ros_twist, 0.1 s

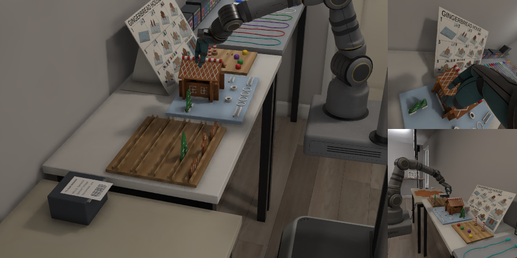R 537 89 1015, 24 16 -96, 55 -84 0, 10, tips 13 24 105, 13 55 105, 5 37 62. Base. Camera 104 1679 1734, 24 -83 -51, -96 -26 -2

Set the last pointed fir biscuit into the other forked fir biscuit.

twist: {linear: {x: -0.035, y: 0.232, z: -0.023}, angular: {x: 0.05, y: -0.07, z: 0.68}}
gripper: {position: 0.010}
thumb: {thumb_x: 0.000, thumb_y: 0.000, thumb_z: 0.000}
index: {index_x: 0.000, index_y: 0.000, index_z: 0.000}
middle: {middle_x: 0.000, middle_y: 0.000, middle_z: 0.000}
cmd_vel: {linear: {x: 0.000, y: 0.000}, angular: {z: 0.00}}
